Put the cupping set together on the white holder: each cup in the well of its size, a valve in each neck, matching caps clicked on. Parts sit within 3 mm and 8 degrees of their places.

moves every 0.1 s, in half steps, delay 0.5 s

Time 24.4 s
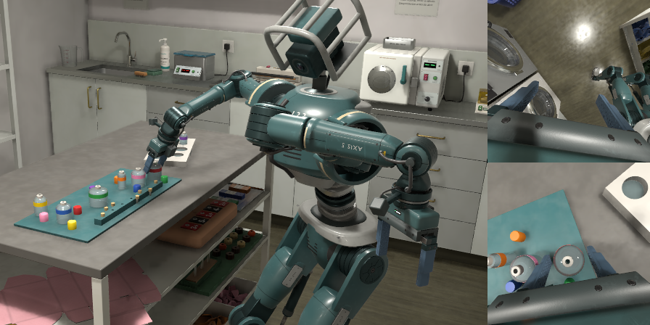C518 R426666718462590521548500588068e500595755 L578628486500600501461500592110e515573528

R500486500
R500470500
R500452500
R500446500
R502464500
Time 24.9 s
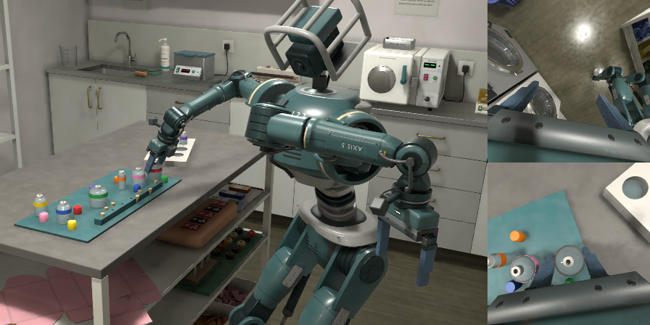C518 R426666718462590521548500588051e500595755 L578628486500600501461500592110e515573528

R500486500
hold
hold
R503488509500504500500
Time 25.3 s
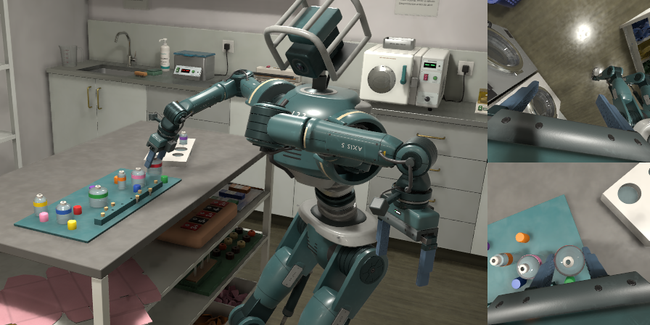C518 R426660718461590521548500588051e502594755 L578628486500600501461500592110e515573528

R507476521500506500500
R513470547500512500500e533500509
R518474574500520500500e549498512
R523480595500526500500e557490511
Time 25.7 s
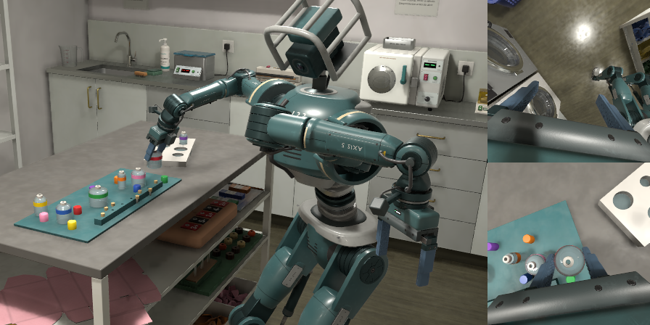C518 R426656718461590521548500588051e503594756 L578628486500600501461500592110e515573528

R525488605500528500500e554482507
R527492610500530500500e548484504
R527496610500530500500e546490503
R527500608500530500500
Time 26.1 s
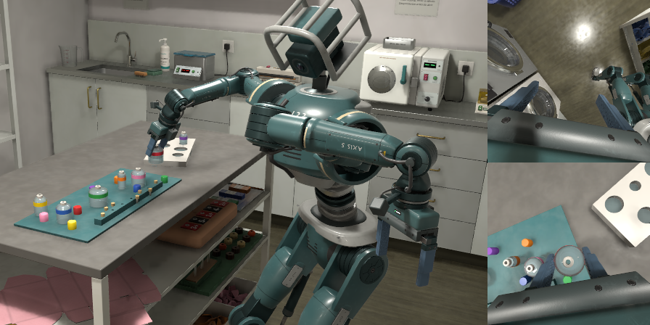C518 R427652723462590523552500585051e506593757 L578628486500600501461500592110e515573528

R527502608500530500500
R527506606502528500500
R528508604502528500500
R524514591500526500500
